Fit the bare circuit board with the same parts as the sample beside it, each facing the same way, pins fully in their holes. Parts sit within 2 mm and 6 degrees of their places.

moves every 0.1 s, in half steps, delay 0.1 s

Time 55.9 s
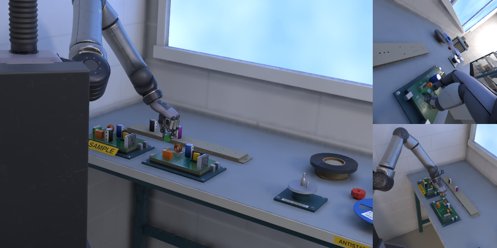C518 R494661704500600501588500452003t513528604i514549605m506538553r492535548e434557690

R490534483
R494526492
hold
hold
hold
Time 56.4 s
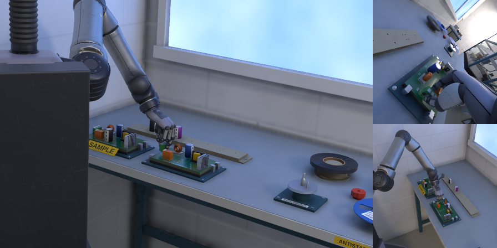C518 R492666702500600500584500445003t514528604i514549605m506538553r492536547e434561693

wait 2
R500502497500502500500
R500506497
R500508497
R500508497500502500500
R499508498
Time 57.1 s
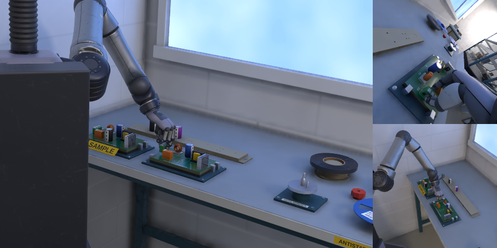C518 R493667702500600500583500444003t514528604i514549605m506538553r492536547e435562694

R499510498
R499508498
hold
R499502498
hold
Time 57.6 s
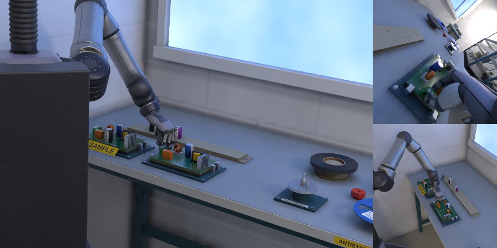C518 R493668702500600500583500444003t514527604i514549605m506538553r492536547e435563694

hold
R499502498t501505499i501495499
Rt500501500i500501500
Rt500499500i500502500
R499502498t500497500i499503500
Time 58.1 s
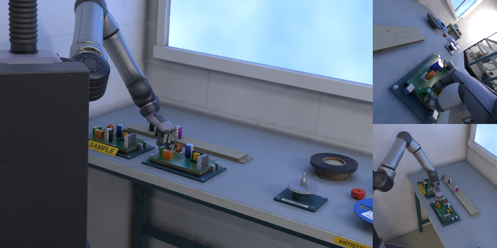C518 R493669702500600500583500444005t513526604i514550605m506538553r492536547e435563694

Rt500496500i499503500
Ri500503500
Ri500504500m500500502r500499502
R499494498t500498500i500505500m500498503r500499504
R499486498t499493500i499509500m500498506r500498505
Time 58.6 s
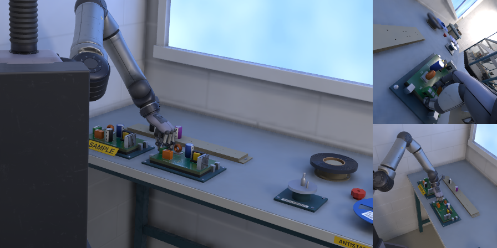C518 R493669702499600500583500444011t513523604i513555605m506537554r492535548e435563695

R497472500t499493500m500499506r500499505
R496448505502498499500m500500505r500499505
R494426519502494499500m500501504e495448464
R489422551499486498500i500501500r500500502e495452466
R483432583499478498500
